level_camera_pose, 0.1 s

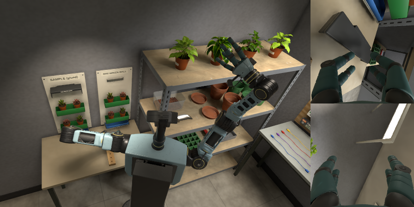R 321 362 775, -69 -33 65, -23 -75 -62, 112, tips 19 -66 131, 19 66 131, -19 66 131, -19 -66 131. L -138 1325 1066, 52 65 55, 45 -76 47, 34, tips 19 25 131, 19 -25 131, -19 -25 131, -19 25 131. Base. Camera 1421, 7 66 75, 99 -11 0
R580591444431467565477425438112t500500500i500500500m500500500r500500500 L466831517552565555545424547034t500500500i500500500m500500500r500500500 B500500500

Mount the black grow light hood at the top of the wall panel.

L467834513534556576523417550034
